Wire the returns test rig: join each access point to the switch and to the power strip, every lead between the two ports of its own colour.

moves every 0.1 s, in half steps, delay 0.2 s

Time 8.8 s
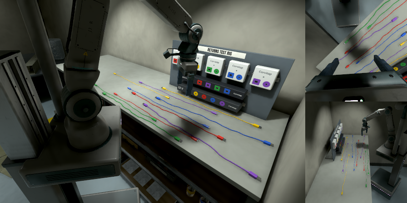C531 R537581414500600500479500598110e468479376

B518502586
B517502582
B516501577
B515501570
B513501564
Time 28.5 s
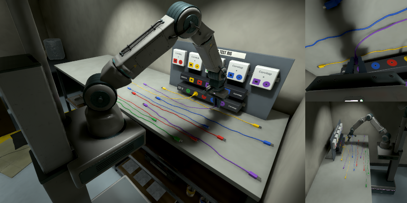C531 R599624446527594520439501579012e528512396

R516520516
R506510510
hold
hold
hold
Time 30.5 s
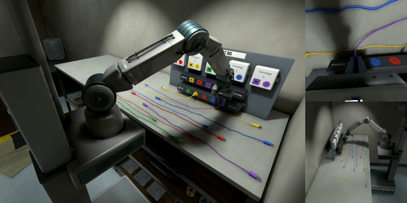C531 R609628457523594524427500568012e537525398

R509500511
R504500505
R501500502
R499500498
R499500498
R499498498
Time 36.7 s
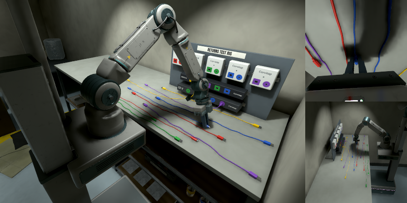C531 R576638418525594477568500573012e510512430

R516426550500442500500
R516438550501442502500
R516450550501442502500
R516462550500442500500
R513474549500442500500
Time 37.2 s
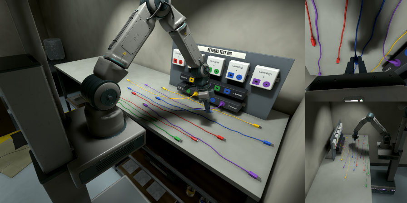C531 R579620428532594489532500595012e504499420

R513486549500444500500
R516496550501444502500
R516508550501442502500
R516516550501442502500
R513524549502442499500
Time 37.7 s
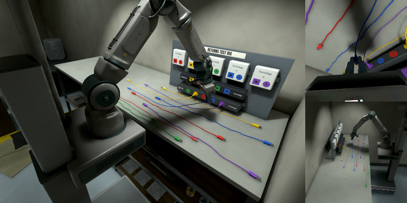C531 R583614440533594505484500599012e508497409

R514532551502442499500
R517540551502446499500
R525548555501452502500
R527546551501466502500
R524538537500482500500
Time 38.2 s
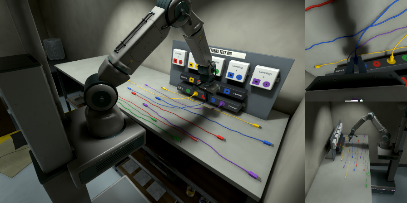C531 R586620453527594521439500579012e521505401

R515522521
R508510509
hold
hold
hold
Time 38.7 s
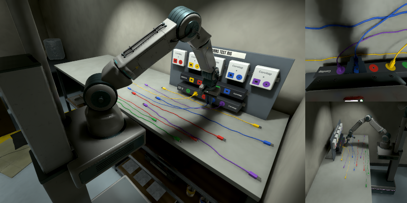C531 R591628461523594525427500568012e529515402

R506500508
R514500517
R518500521
R515500518
R513498515
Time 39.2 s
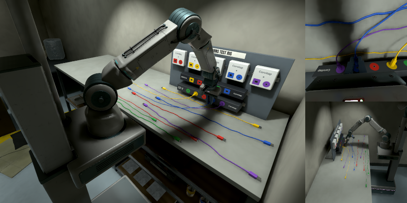C531 R593628463523594525427500568012e530516403

R510500512
R512500511
R512500511
R512500514
R516500516
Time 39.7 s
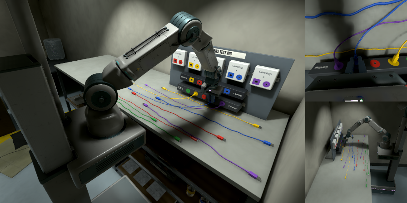C531 R596628466523594525427500568012e531519405

R518500519
R520500520
R517500517
hold
hold
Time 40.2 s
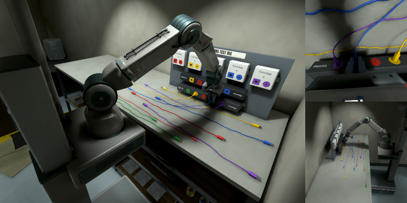C531 R597628467522595524427500568012e532521406

R511500509
R504500505
R500500500
R497500497
hold
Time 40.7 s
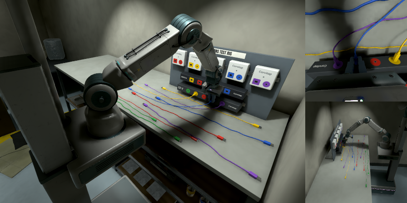C531 R597628467522594524427500568012e532521406

hold
R496500498500500500512
hold
hold
hold
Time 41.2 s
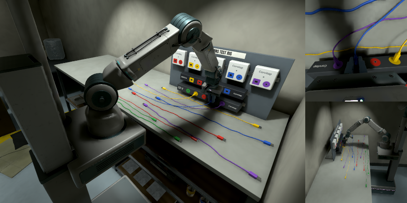C531 R597629467523594525427500568023e532520406

R499496498
R494480492500502500500
R486462480500508500500
R470448452500524500500
R455444425500542500500
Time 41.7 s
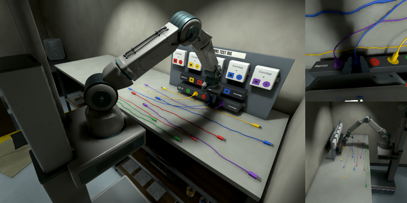C531 R596626466524594525428500569024e531518405

R447448409500552500500
R445456407500556500500
R448470408498558501500
R448478408498558501500
R448488408498558501500
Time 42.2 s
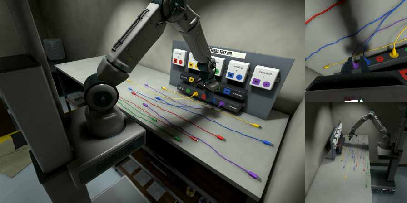C531 R585614447532594515459500591024e515500404

R447496406500558500500
R448506408500558500500
R448514408498556501500
R448522408498556501500
R448532408498558501500
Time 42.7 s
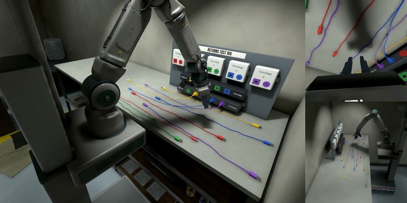C531 R572613424534594498507499600024e499491407

R447540409497558500500
R447548409497556500500
R452554415500552500500
R458556426500546500500
R474550451500530500500
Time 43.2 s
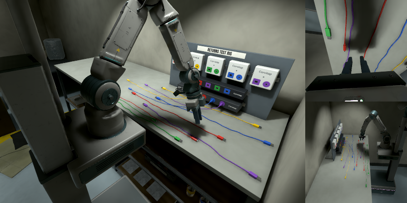C531 R559622401529594482554500584024e496492415

R486540478500514500500
R495524494
hold
hold
hold
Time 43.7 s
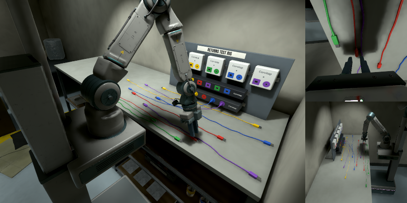C531 R554632392525594477568500573024e503498419

R500516500498500501500
R499532498
R499538498
R499530498
R500522500
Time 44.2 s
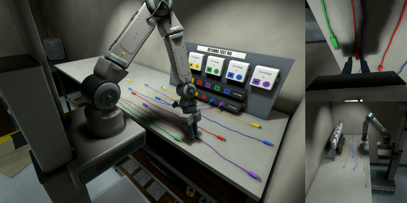C531 R554636392525594476568500573024e505501420

R500516500
R500510500
hold
hold
R500508500498500501477
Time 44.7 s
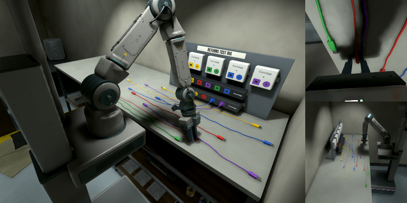C531 R554640392525594477568500573023e509504422

hold
hold
hold
R498496501498498501500
R500472506498494501500
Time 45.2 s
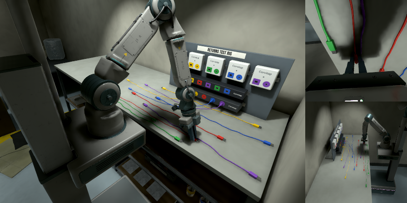C531 R555639392526594477568499573012e508504422

R508444528498482501500
R518424561500464500500
R527422587500448500500
R530430598498442501500e454454461
R530440598500442503500e473466455
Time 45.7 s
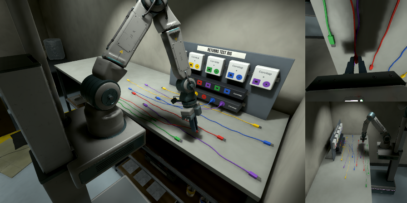C531 R557628400529594481555500584012e501497420

R529452596501442502500
R529464596501442502500
R529476596500442500500
R530488598502442499500
R527498597503442500500
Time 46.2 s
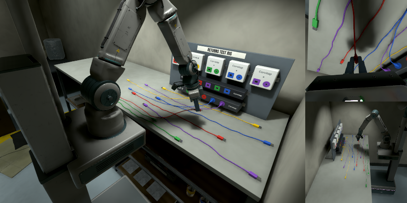C531 R563616424534594496507501600012e494490411

R529508596501442502500
R529518596501442502500
R530528598501442502500
R529534596501442502500
R532540593500446500500
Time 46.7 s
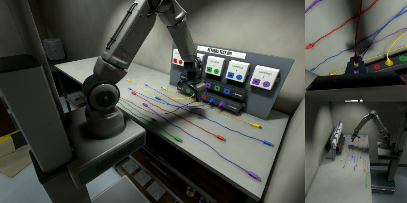C531 R570617449531594513458501591012e504494408

R535548588502454499500
R534546574502468499500
R529538549503484500500
R518522524
R506510508500500500500
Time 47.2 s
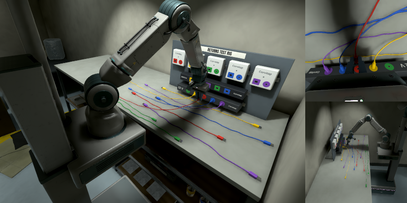C531 R578627470523594524427501568012e521509409

hold
hold
R500500500
R503500500
R511496509502500499500
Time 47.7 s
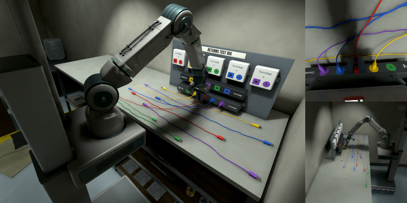C531 R580629472523594524427500568012e524513411

R520494517503500497500
R521496522503500497500
R517500517
R513498515
R512498514
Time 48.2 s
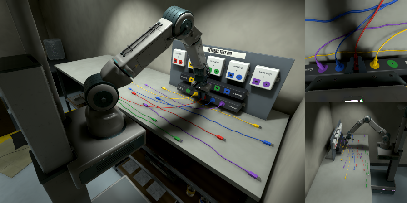C531 R583628475524594526427500568012e525514411

R512500514
R513500512
hold
hold
hold
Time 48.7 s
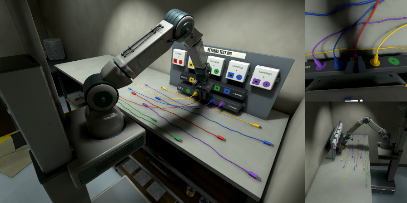C531 R585628477523594525427500568012e526517413

R512500511
R516500516
R518500519
R518500519
hold
hold
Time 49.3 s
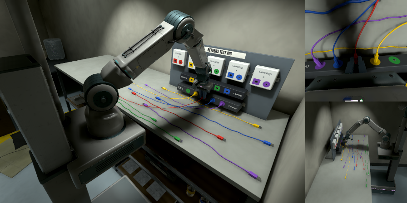C531 R586628478523594524427500568012e527518413

hold
hold
R511500509
R507500505
R501500502
R499500498
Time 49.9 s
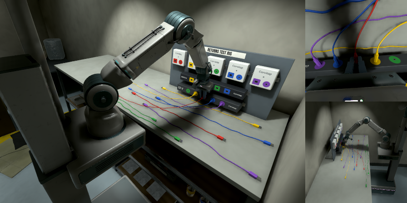C531 R586628478523594524427500568012e527519414

R499500498503500497500
hold
hold
R499500498500500500516
hold
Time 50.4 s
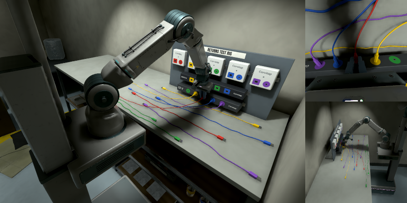C531 R586628478524593526427500568012e526517413

hold
hold
R499496498
R492482494500502500500
R481464484500506500500
R456450469500522500500
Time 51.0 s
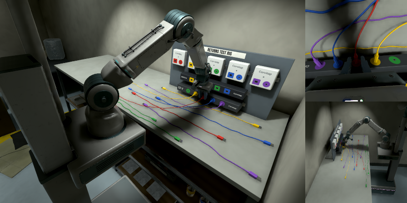C531 R586628478524593526427500568028e526517413

R428446456500540500500
R412452449500552500500
R408460447498554501500e394428524
R409470446498556501500e396442525
R411476447498556501500
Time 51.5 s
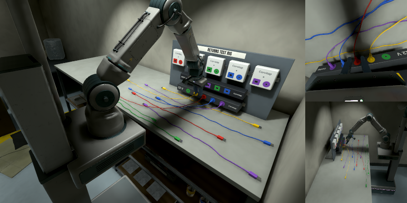C531 R574617470530593520445500583028e510502414

R409484448500556500500
R411490447498556501500
R412498446498558501500
R411504447498558501500
R409512448499556498500
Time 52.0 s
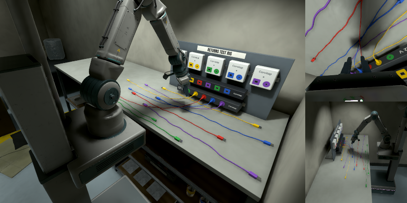C531 R551612456535594505489499599028e486490420

R411520447498556501500
R412526449498556501500
R412534449500556500500
R411540447500556500500
R411546447500556500500
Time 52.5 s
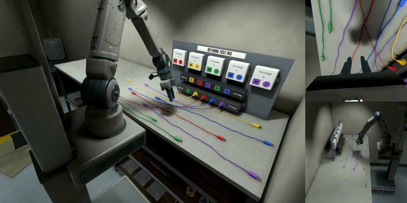C531 R529615443532594488537500593028e468488425

R420550452500552500500
R428552459500544500500
R454548473498528501500
R478538487500514503500
R496522495
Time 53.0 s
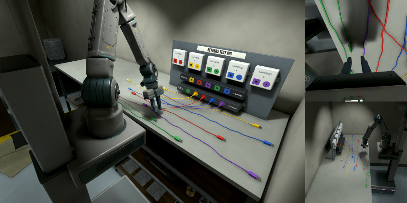C531 R509627431524594475574499567028e458493434

R499508498
hold
hold
R501500502
hold
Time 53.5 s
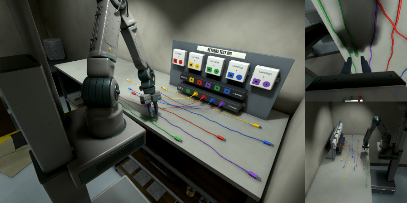C531 R506632429521594473578500563028e460496438

R500504500
R500518500
R498534501
R500538503
R500532503502502499500
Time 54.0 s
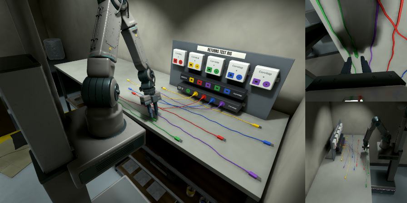C531 R506634429521594473578500563028e461497439

R501522502
R500518500
hold
hold
hold
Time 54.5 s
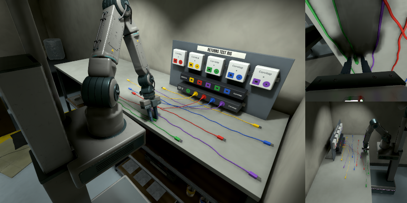C531 R506640429521594473578500562027e463503445

R500506500500500500473
hold
hold
hold
R503494503500498500500
R505472506500494500500
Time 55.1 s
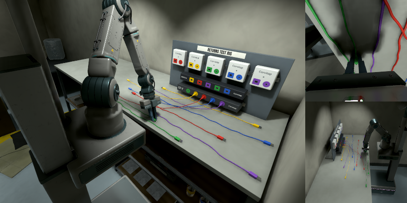C531 R506640429521594473578500562012e463503445

R517446520500482500500e485456455
R534428540500464500500e487448441
R550426560500450500500e494452440
R557430567499444498500e502460446
R557440567499444498500e512470456
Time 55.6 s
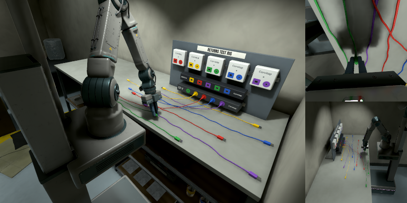C531 R509632433524594476570500571012e461496438

R556448566500444500500
R556460566500444500500
R556468566500444500500
R554480567500444500500
R554490567500444500500
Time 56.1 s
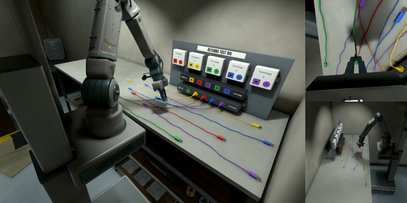C531 R522617450533594490529500596012e465489426

R554498567500442500500
R556504566501444502500
R556512566501444502500
R556520566501444502500
R554526567500442500500
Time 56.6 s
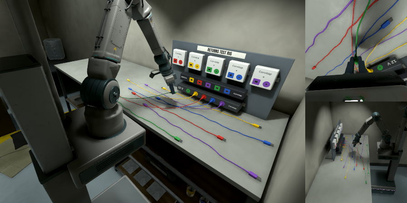C531 R536614467534594506480501598012e478490425

R554530567502442499500
R556538566502448499500
R556544566501456502500
R548544557500468500500
R536536540
